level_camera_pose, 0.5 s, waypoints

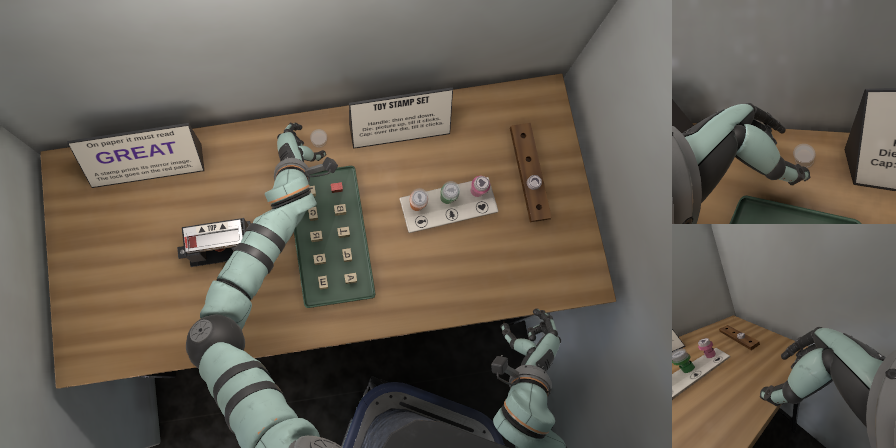R 303 1269 107, -29 71 64, 91 0 41, 32, tips 13 9 104, 12 70 106, 6 37 62. L -75 1352 468, 46 79 41, 65 2 -76, 40, tips 12 -4 105, 12 -75 106, 5 -37 62. Base. Camera 2205, -2 98 22, 100 2 0
R576817277471571564591500541032t500500500i500500500m500500500 L481838367546579541565502424040t500500500i500500500m500500500 B500500500

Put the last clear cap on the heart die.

Ri500501500 L482842368545579541565502424039m500500499
